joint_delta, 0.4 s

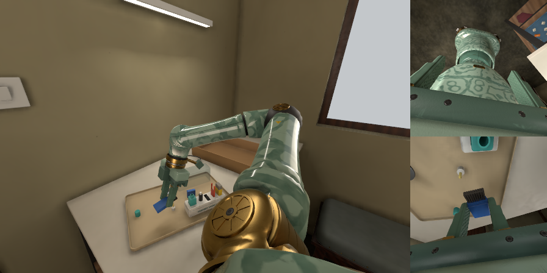R joints 72 118 -68 119 136 -72 -31, 352 -494 85, 22 25 -94, -74 67 0, 33. L joints 145 21 -92 120 164 -98 126, 325 35 235, -12 -1 -99, 0 -100 1, 110. Torso joints 179. Base. Head -81 21. Camera 157 -92 470, 15 -92 -36, -99 -16 0

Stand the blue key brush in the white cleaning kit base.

R255539781539495219807492 L499500500500499500500500 B500500500
